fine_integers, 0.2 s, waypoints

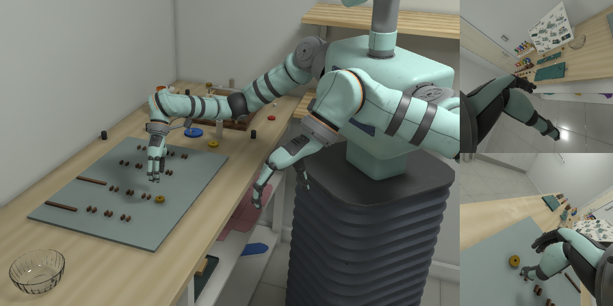R 537 -256 98, -1 0 -100, 62 79 0, 40, tips 13 13 104, 20 65 105, 5 65 105. L 485 316 361, 0 0 -100, -100 0 0, 81, tips 13 10 103, 18 -89 104, 3 -90 105. Base. Camera 876 921 828, -38 -79 -48, -91 42 2
53722,-25555,9796,-10227,-29628,-7,3978,1263,1291,10417,1995,6522,10505,549,6536,10523,48464,31602,36086,22220,-22189,0,8060,1269,1030,10332,1783,-8901,10427,343,-8950,10525,0,0,0

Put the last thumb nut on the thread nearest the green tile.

53919,-25094,7262,-10110,-29717,-15,4003,1244,1307,10445,1989,6443,10504,550,6432,10516,48451,31584,36093,22212,-22190,4,8060,1269,1029,10332,1783,-8901,10427,343,-8950,10525,-17,-58,0
